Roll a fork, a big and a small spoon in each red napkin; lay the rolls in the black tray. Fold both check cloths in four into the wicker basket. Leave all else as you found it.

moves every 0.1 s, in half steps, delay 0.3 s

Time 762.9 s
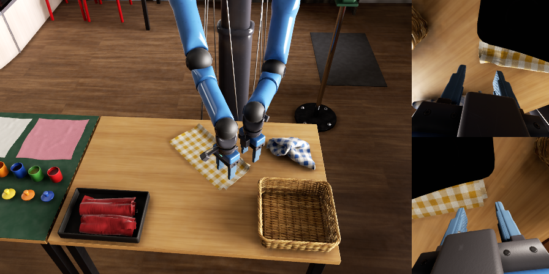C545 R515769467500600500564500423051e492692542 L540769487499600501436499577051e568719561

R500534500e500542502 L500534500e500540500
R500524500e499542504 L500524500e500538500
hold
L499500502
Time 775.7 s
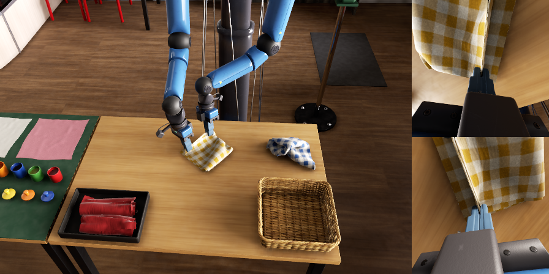C545 R477781510521597490561479423003e470700592 L500781532507597479436521574002e563700581

hold
hold
hold
R500500500500500500507 L500500502500500498507
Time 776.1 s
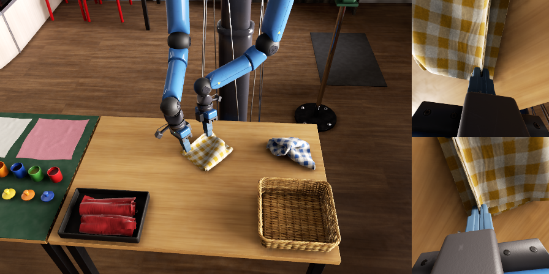C545 R476784512522597490561478423003e470700593 L498784534507597478436522574003e562700581

R499500502500500500521 L500500502500500498522
R497498503 L497498505
R497496503500500502531 L495496505500500502530
R495490505501500504500 L495488505503500503500
R496484507504500507521 L495482505507500504509
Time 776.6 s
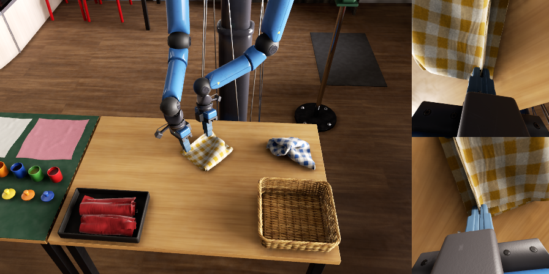C545 R476784512522597490561478423005e470700593 L498783534508597478436522574018e561700581

R494482508506500509500 L496482507510502506500
R493482506506500509504 L496484507510502506504
R495486505504500509500 L496486507507500504500
R495490505504498507500 L495490505507500502500
